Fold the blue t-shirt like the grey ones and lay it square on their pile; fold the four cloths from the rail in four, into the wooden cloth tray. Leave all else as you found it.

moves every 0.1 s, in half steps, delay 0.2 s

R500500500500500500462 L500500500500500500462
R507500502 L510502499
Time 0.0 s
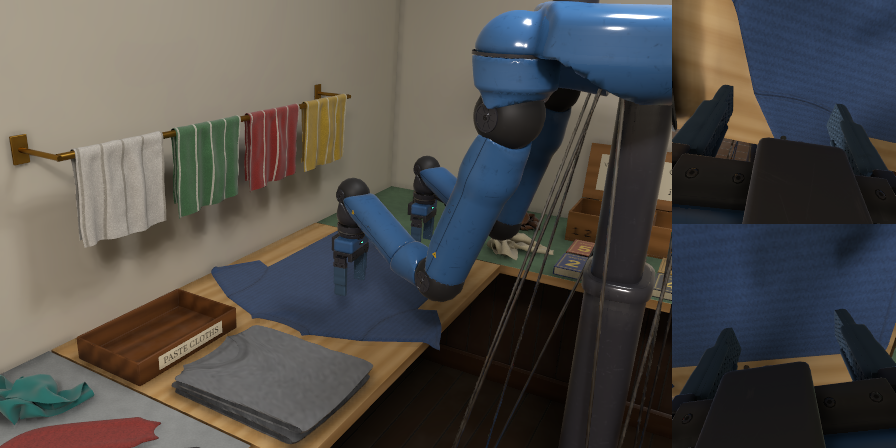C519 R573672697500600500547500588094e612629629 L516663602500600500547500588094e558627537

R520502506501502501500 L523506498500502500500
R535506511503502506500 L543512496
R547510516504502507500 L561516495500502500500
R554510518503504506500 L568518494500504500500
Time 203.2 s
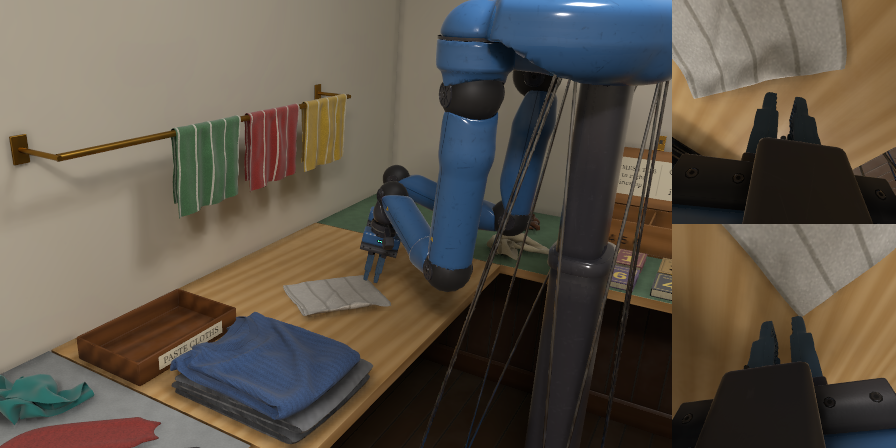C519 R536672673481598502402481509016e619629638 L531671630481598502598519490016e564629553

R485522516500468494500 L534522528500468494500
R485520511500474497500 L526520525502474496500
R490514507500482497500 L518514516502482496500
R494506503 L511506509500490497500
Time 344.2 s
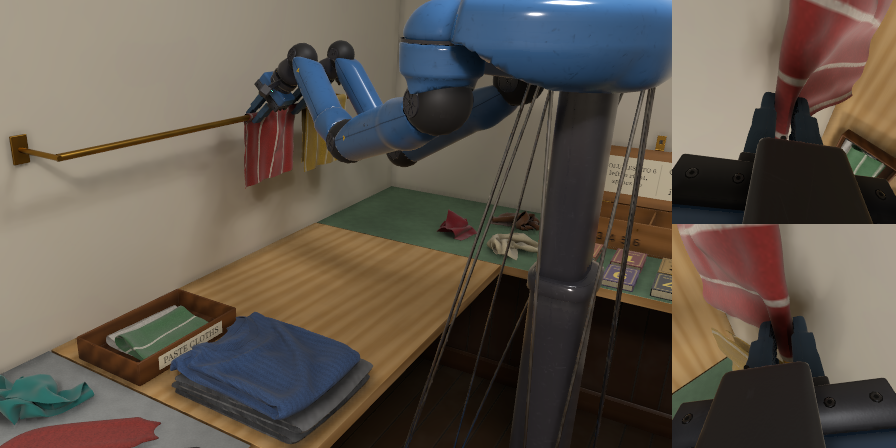C519 R474576720440571538441429538019e552590658 L450576682441571538559571461019e513572595

R510492493 L507490493
R510492493
R512492492 L509490492
R512492492 L509488492
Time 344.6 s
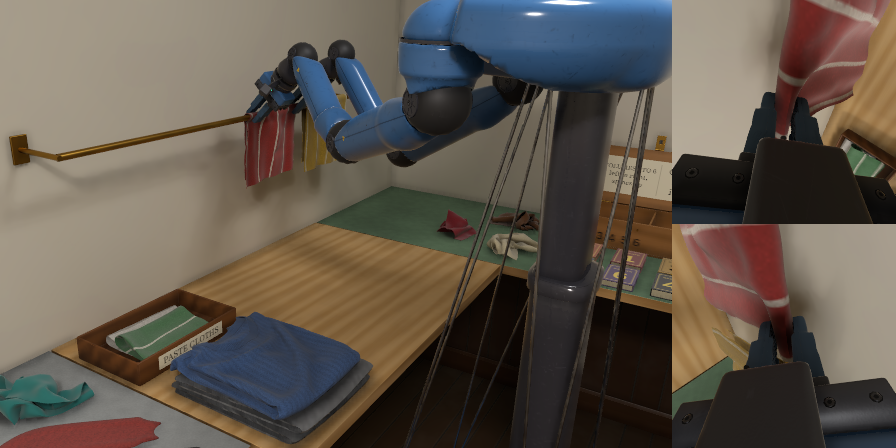C519 R474575719440571538441429538019e552590658 L450575682441571538560570461019e513572595

R509492492
R509494492500502500497 L509490495500500500497
R506496495499502499497 L507492496500500500497
R504496499 L503496497500500500497
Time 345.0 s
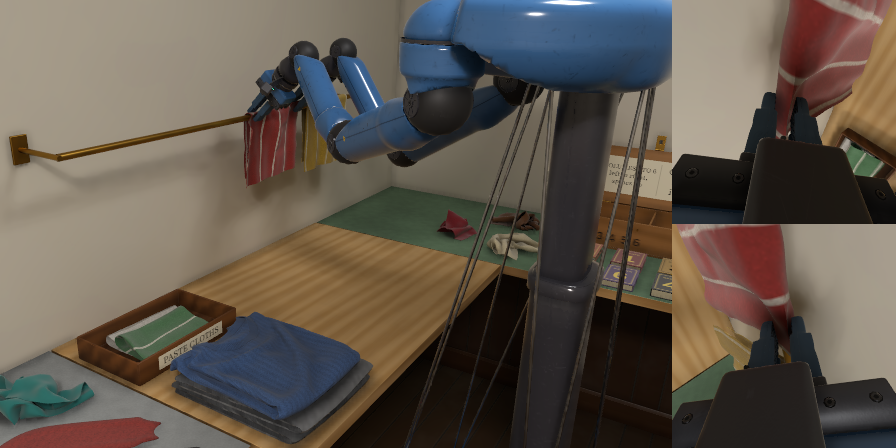C519 R476574718440570538441429538016e552590658 L451574681441571539559571462017e514573595

R503496500 L500496497
R501498499
R503496497500500500497 L503496497500500500497
R504494496 L504494496
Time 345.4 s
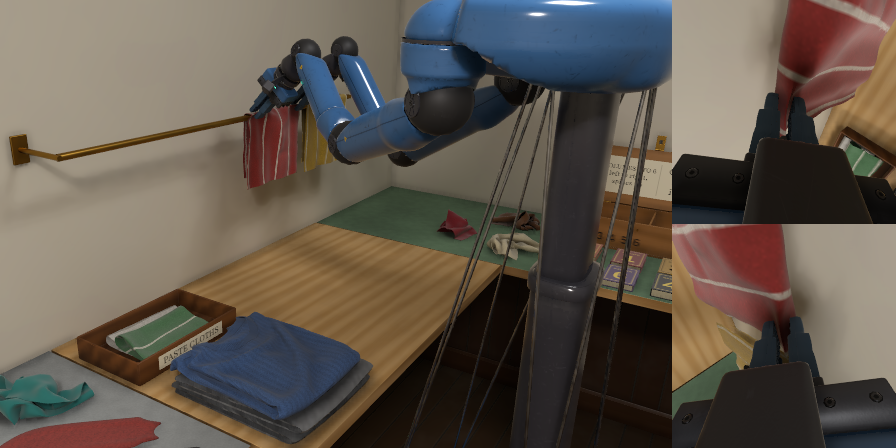C519 R477573718441571538441430539013e552590658 L452573680441571539559571462013e514573595

R504494496501500501497 L504494496500500500497
R504494496 L504496496
R503496497500500500497 L503496497500500500497
R503496497 L501496499
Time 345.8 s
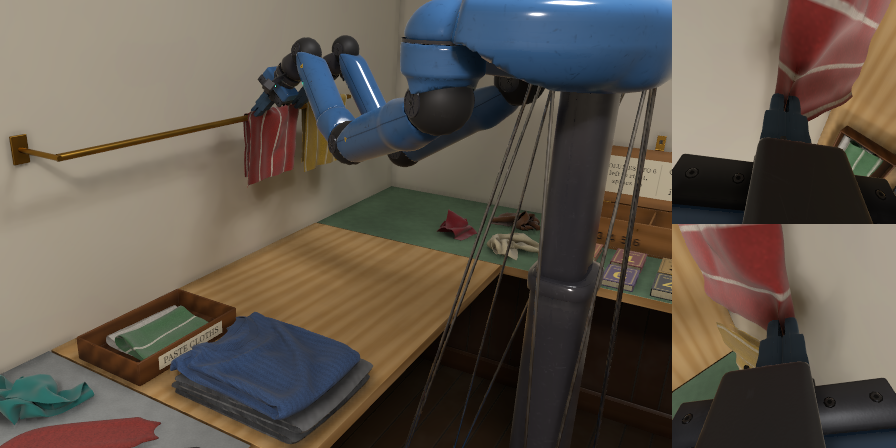C519 R477572717441571539441429539004e552590658 L452572679441571539560571462003e514573595

R503496497 L503496497
R503496497 L503496497500500500507
hold
R501498499501500499507 L501498499
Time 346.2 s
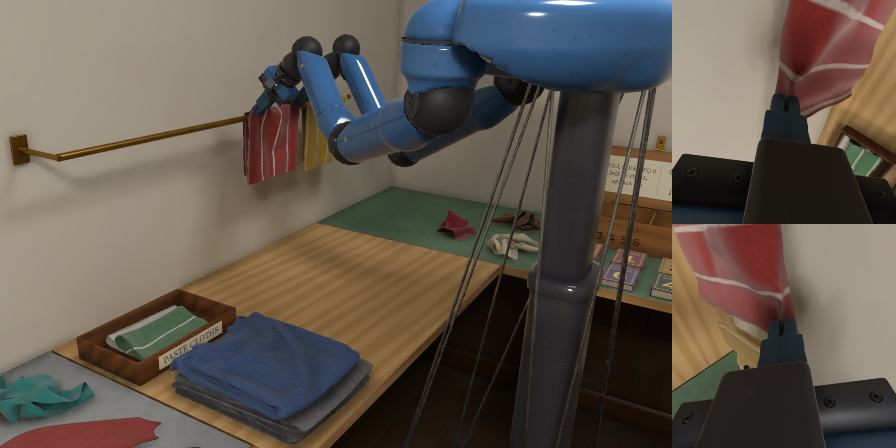C519 R478572717441571538441429539002e552590658 L453571679441571538560571462003e514573595

hold
hold
hold
hold
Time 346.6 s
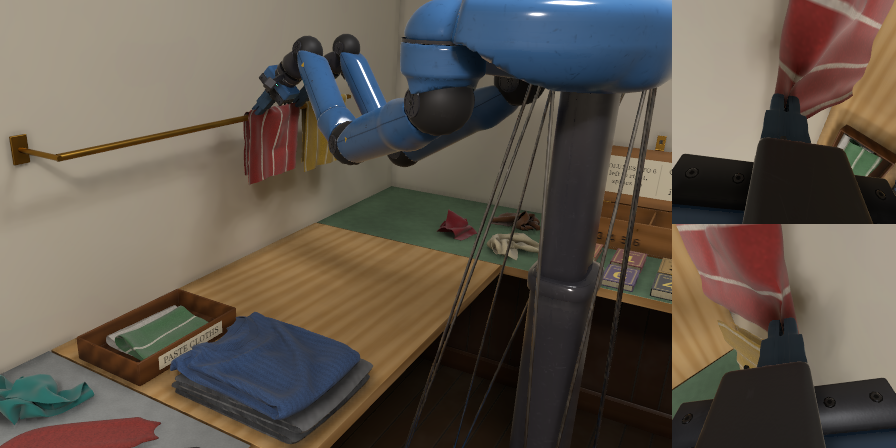C519 R478571716441571539440430539002e551590658 L453571679441571538560571461003e514573595

hold
hold
hold
R503486497500500503490 L504486499501500504490
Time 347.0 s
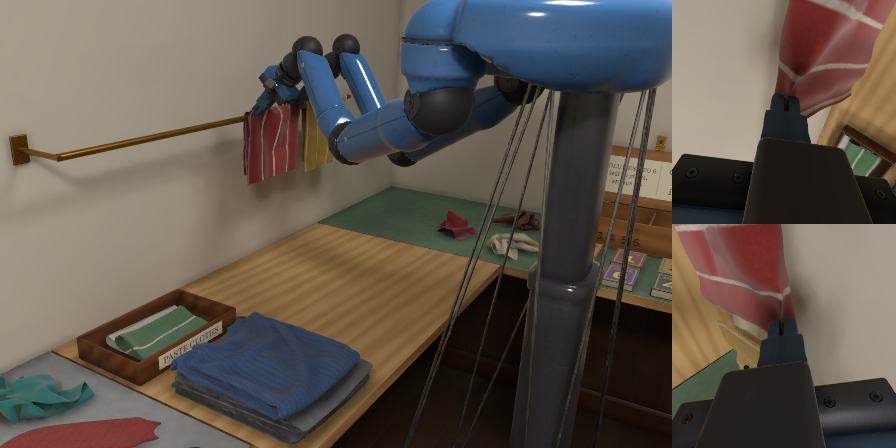C519 R478571716441571539440430539003e551590658 L453571679441571538560570461003e514573595

R507472496503500506500 L507472496503500506500
R513458493505500509500 L512458492505498509500
R515448489507498510500 L517448489507498510500
R516444488508498512500 L520446489507500510500
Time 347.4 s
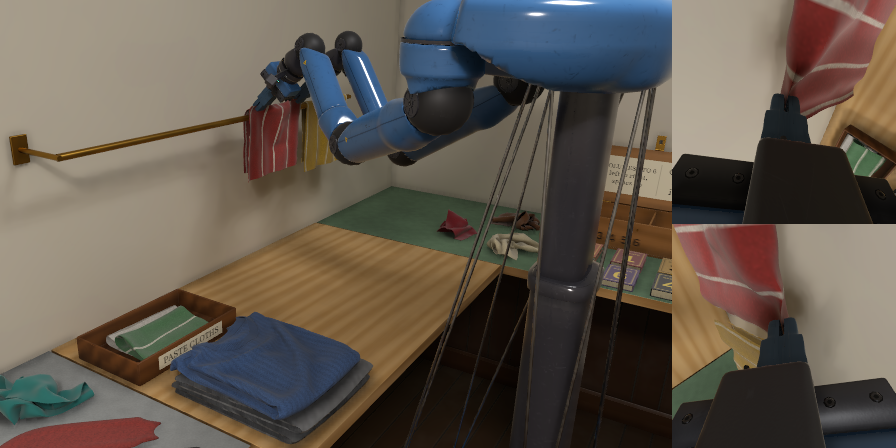C519 R479567716439569540443427538003e551589659 L454567678439569539557573463003e515573595

R517444489507500513500 L519446488507500513500
R517446489505500512500 L519446488507500513500
R519446488507500510500 L520446487508500512500
R522446485508500512500 L522446485508500512500
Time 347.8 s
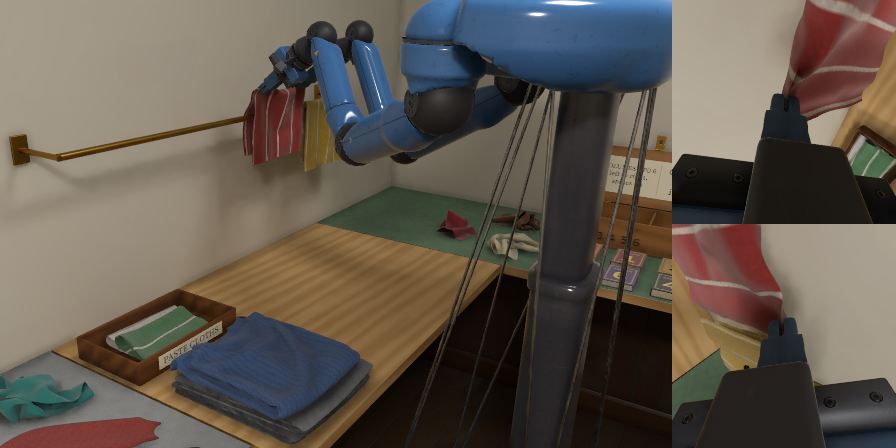C519 R482555714433561543449421533002e552588660 L458555676433561543551580467003e518574596

R525446485508500512500 L523446484508500512500
R526446484508500512500 L526446484507500510500
R528450483507500510500 L528450483505500512500
R529456481507500510500 L529458481507498513500
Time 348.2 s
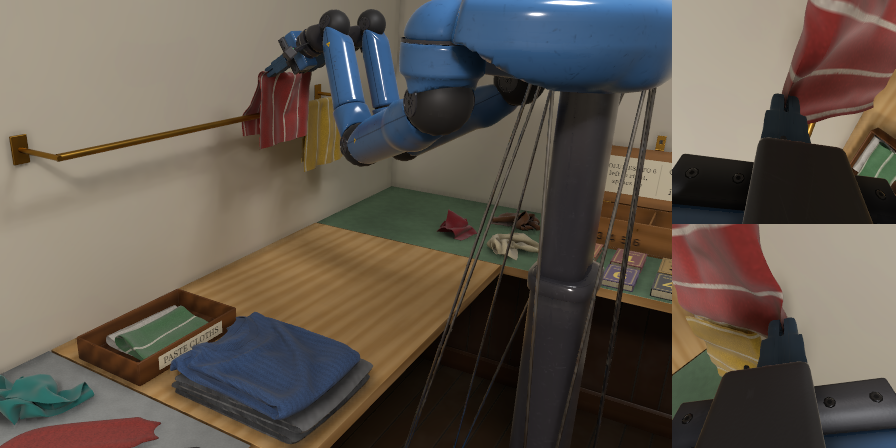C519 R487543711428552546456415529002e552586661 L463543673428552546544585472003e521574597

R531462480507500513500 L532464481508498512500
R533468477507500513500 L535468479507500510500
R539472475507500510500 L539470475507500510500
R544474473507500510500 L542474472508500512500
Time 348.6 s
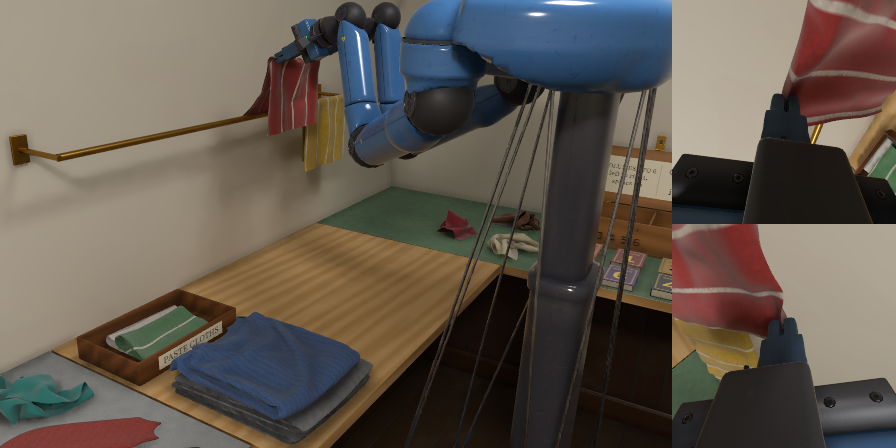C519 R494534706424543549464410524002e553586663 L470534669424543548536590477003e525575598

R545478472507500510500 L542478472507500510500
R538484476505500509500 L538484476505500509500
R525490483503498506500 L528490483504500507500
R513496491503498503500 L513496491
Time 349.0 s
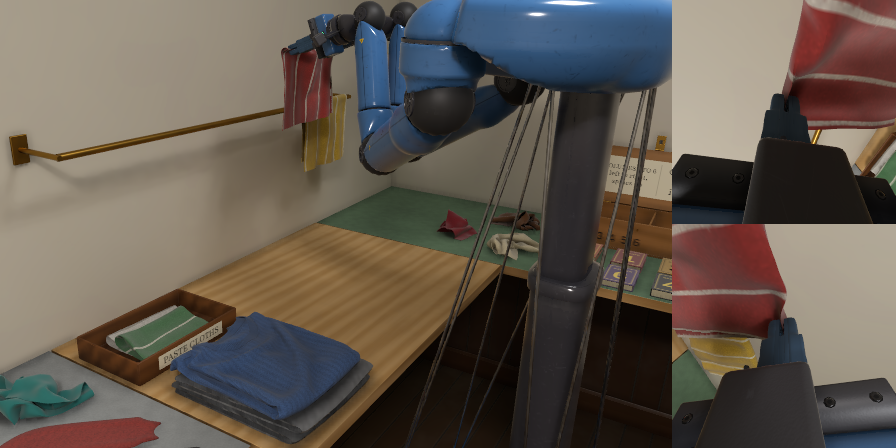C519 R503529700421535551471406519002e555588664 L479529663421535551529594481003e531579597

hold
L499500501
hold
hold
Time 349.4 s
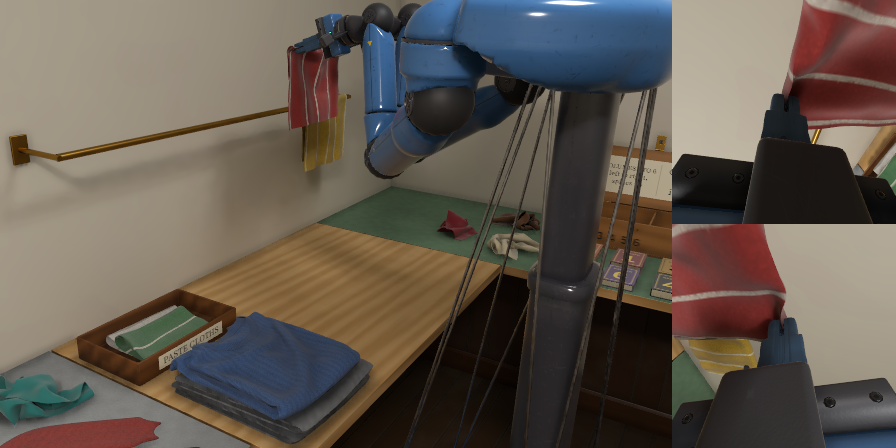C519 R506528699420532551473405518002e557589664 L482529661420532551527595482003e534581597

hold
hold
R503498497
hold
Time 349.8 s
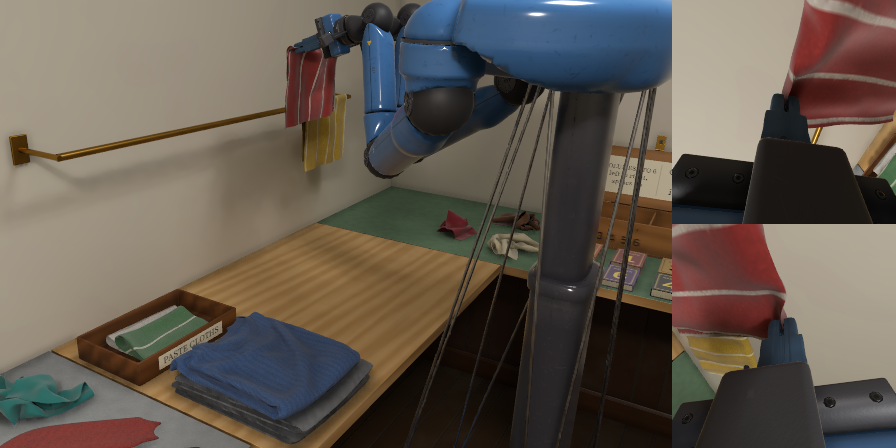C519 R506528699420532551473405518002e557589664 L481528661420533551527595482003e534581597

hold
hold
B498501497
B493502489
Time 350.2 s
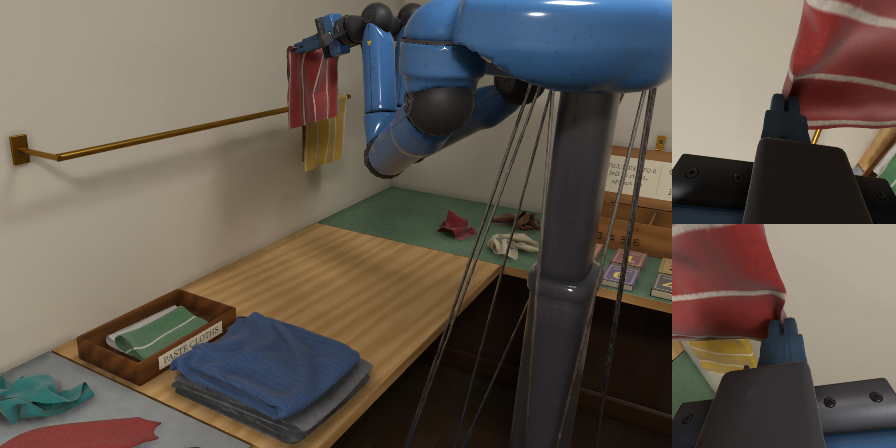C519 R506528699420532551473405518002e557589664 L481528661420533551527595482003e534581597

B487504478
B480506466
B473509455
B466511446
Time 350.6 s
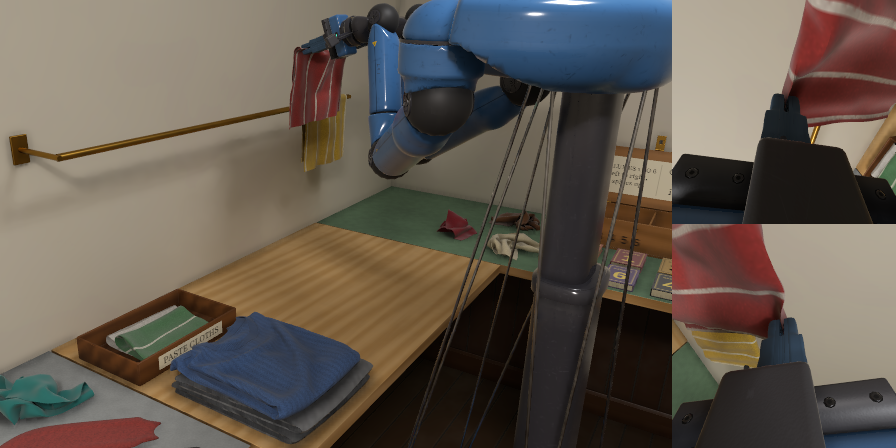C519 R515529700423533555473406519002e563589663 L488529664423533555527594481003e538581596

B462513438
B459514432
B457516427
R497498497 B456516425
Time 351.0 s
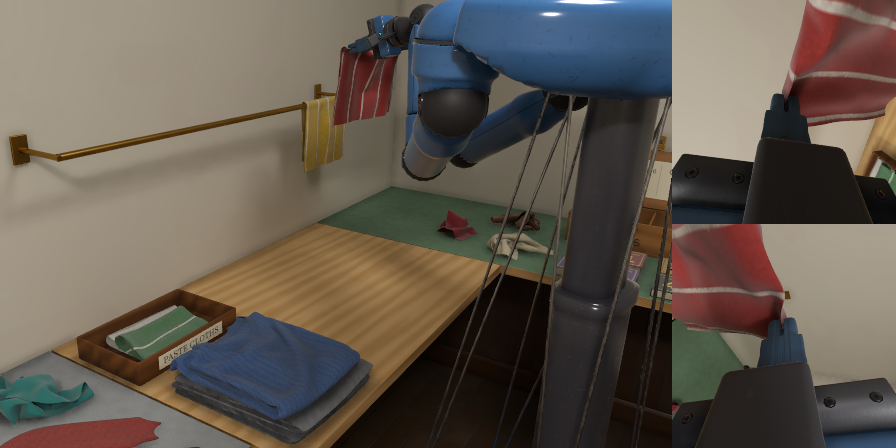C519 R553528698433532567477405523002e590589655 L520529667434533568523595477003e555581593

B455516424
B456516426
B458515429
R497498497500502500500 B461514433
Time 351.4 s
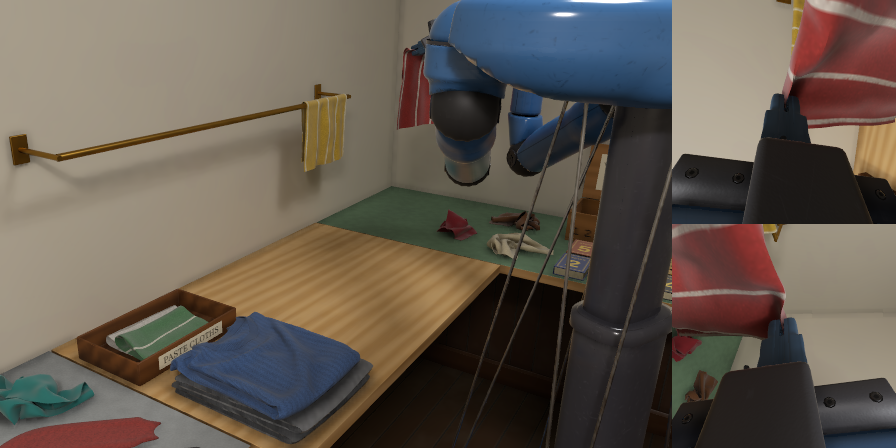C519 R599528686451532581483405528002e626589636 L561529663451533581517595472003e577581584

B464512441
B470510450
B476508459
B482506470
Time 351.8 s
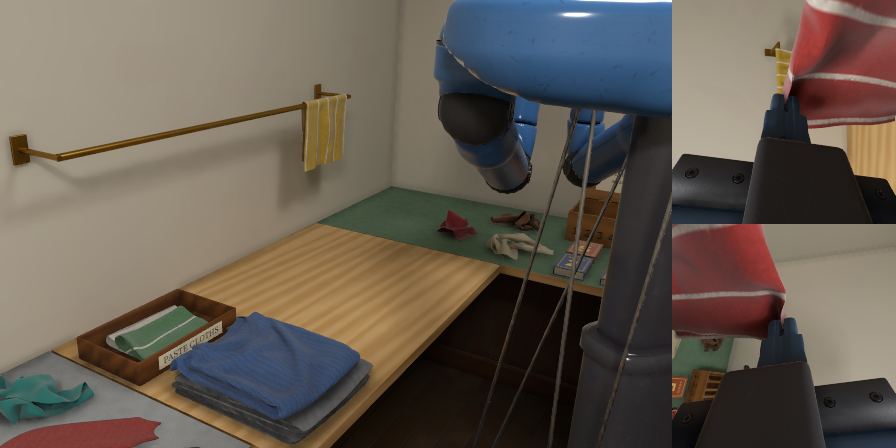C519 R636528667468532589489405530002e652589612 L593528652468532589511595470003e594581571

B489503482
hold
hold
B500500500
